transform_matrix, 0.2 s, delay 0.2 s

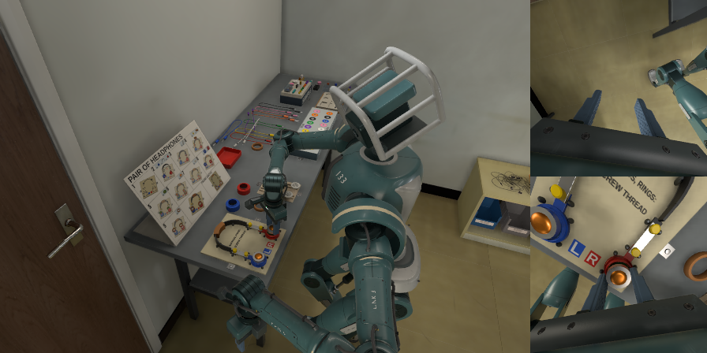R 324 -16 45, 1 0 -100, 64 -77 0, 38. L 304 400 66, 1 1 -100, -59 -81 -1, 57. Base. Camera 177 812 950, 16 -76 -62, -98 -20 0
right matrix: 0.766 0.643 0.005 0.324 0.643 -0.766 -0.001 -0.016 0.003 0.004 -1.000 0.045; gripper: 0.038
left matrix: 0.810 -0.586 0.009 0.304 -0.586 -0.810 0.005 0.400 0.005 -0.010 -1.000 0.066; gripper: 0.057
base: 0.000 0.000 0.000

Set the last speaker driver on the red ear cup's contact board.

right matrix: 0.766 0.643 0.004 0.324 0.643 -0.766 0.006 -0.016 0.007 -0.003 -1.000 0.037; gripper: 0.033
